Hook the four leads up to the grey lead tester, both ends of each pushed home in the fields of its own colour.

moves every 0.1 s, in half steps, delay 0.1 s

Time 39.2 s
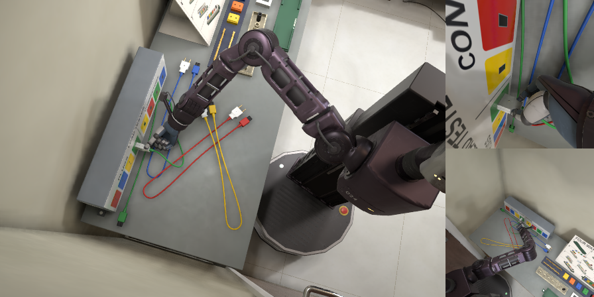C574 R461763322426505433502600504005t511528604i513553606m506538553r491536546l482535542e537691369

Rt505523490i506472487
hold
hold
R488500503t502512496i502484495
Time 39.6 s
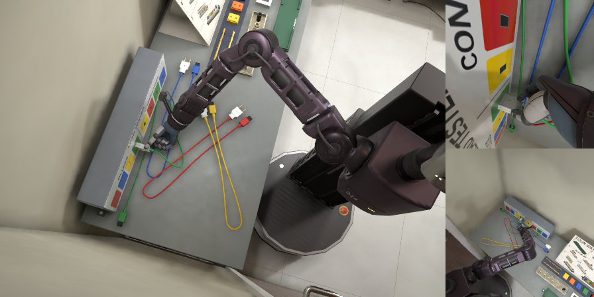C574 R460763322426505433502600504005t511528603i512554606m506538553r491536546l482535542e537691368

R498502499t500500501i500499500
R502502499t500498500i500502500
R505502503t500497500i500505500
R513498517t501495499i500506499m500500502r500500501l500500501
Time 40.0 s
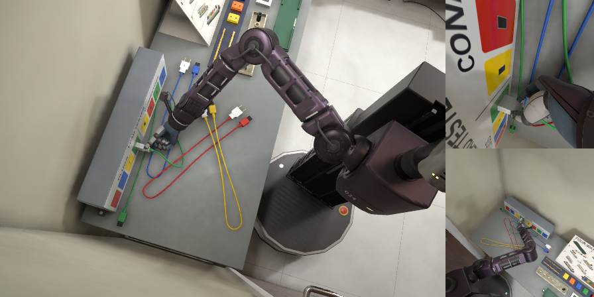C574 R461763323425504434502600504010t510524604i512556606m506538553r491536546l482535542e539693371

R521494534t502495500i500504500m500497504r500498505l501497503
R535482545506500498500t502496500m500500505r500499504l500499504
R543468546512500497500t501499501i500499500m500500505r500498506l501498505
R547442537521500494500m500500505
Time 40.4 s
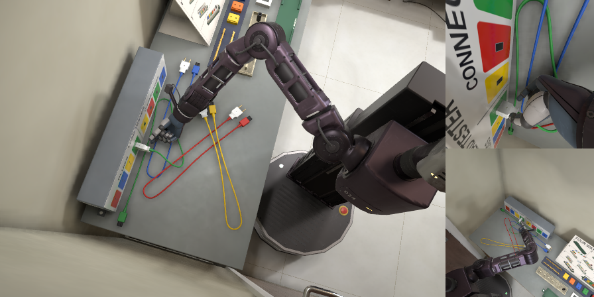C574 R466760331425507435503600508016t512520604i512560606m506537558r491535551l482534546e544686373

R542426518531498492500m500500504r500499504l501499503
R528438482536492497500t501500500r500500502
R515466448536486505500
R503482433540480510500r500500501l500500501e487486481
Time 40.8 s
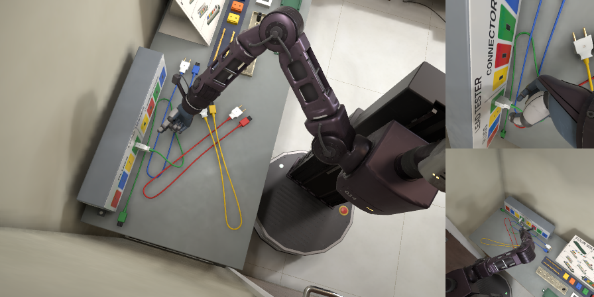C574 R473749329428524435503595531015t513520605i513559606m506537562r492534555l482532549e548669366

R496486431547476512500e470484465
R489490428551474513500m499500501
R485494427551474513500
R479498429551474511500
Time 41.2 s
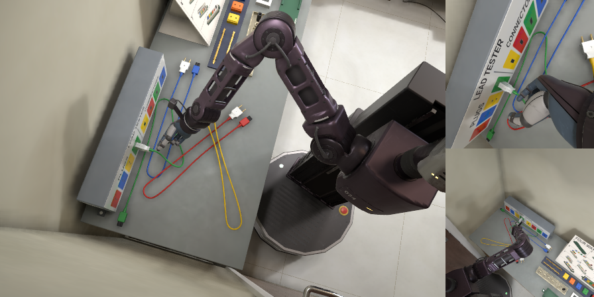C574 R471748316437541434488579560015t513520604i513559606m505537562r492534555l482532550e540665358

R476500432551474511500e445492426
R471502431551472511500e446496421
R469504432551472511500e447502419
R468508434551470511500e451508416
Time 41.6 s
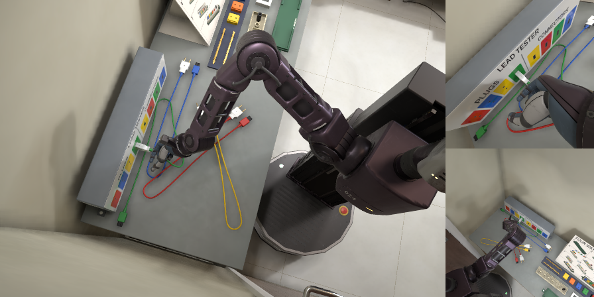C574 R466749303445559441470552580015t513520604i513559606m505537562r492534555l482532550e530664342

R466512434551470511500e455510408
R465516437549470512500e460514403
R463520439547470512500e465516400
R464522441544472511500e470526411
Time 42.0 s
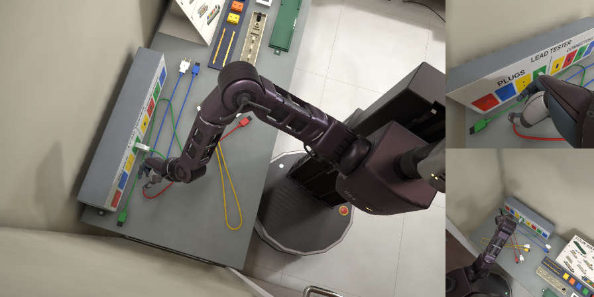C574 R458753291451573453449520584015t513520604i513559606m505537562r492534555l482532550e521666323

R468526449540474510500e472538435
R472526458531478508500e475544459
R477528467524482506500e478544471
R481530474514490505500e481540476
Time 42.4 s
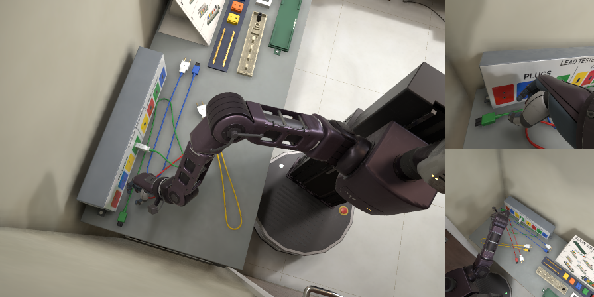C574 R452759282453581464436497577015t513520604i513559606m505537562r492534555l482532550e516674312

R485530481
R493520489
R499508498500500500500
hold
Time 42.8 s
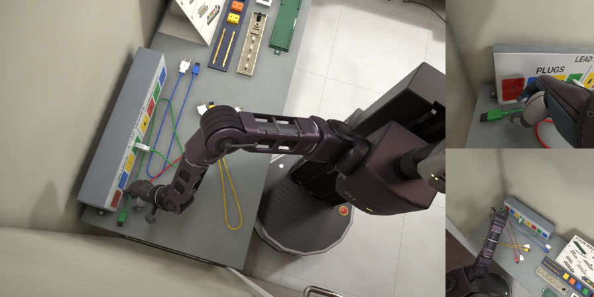C574 R450763279453581465435495576015t513520604i513559606m505537562r492534555l482532550e514679308

hold
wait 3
R504496501
hold
hold
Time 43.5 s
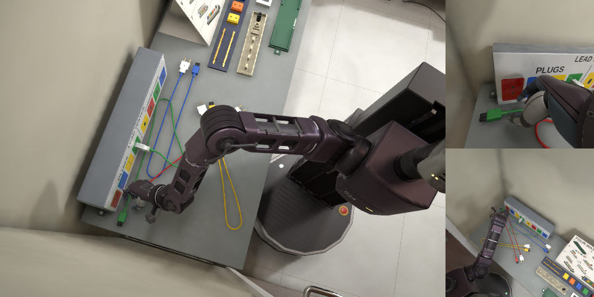C574 R450763280453581465435495576015t513520604i513559606m505537562r492534555l482532550e515678309

hold
R492518492t500501500i500498500
R484534486t500509498i501491498m500500499r500500499l500500499
R481540482t500501500i500498500m501500500r500501500l500501500
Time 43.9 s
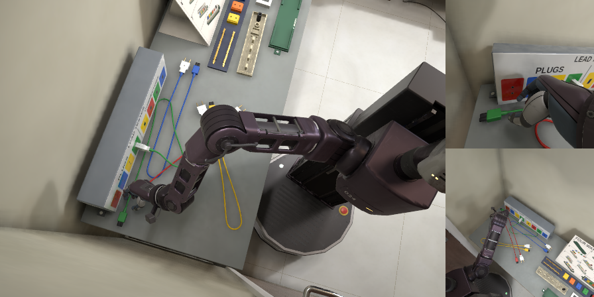C574 R449765279453581465435495576014t513520604i513558606m505537562r492534555l482532550e514681306

R484532486498500501500t501511497i502489497m500500499r500500499l500501499
R489522489t500497501i500503501m500500501r500500501l500500501
R492514494i499503501
hold
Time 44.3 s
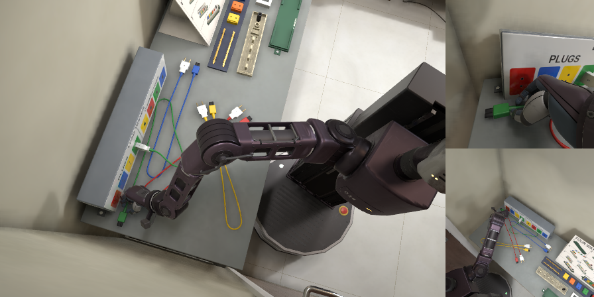C574 R445772276453581465435495576006t513526603i514552605m505536562r492534555l482533550e512687303

hold
R502498499
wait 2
Rt500506500i501493500
hold
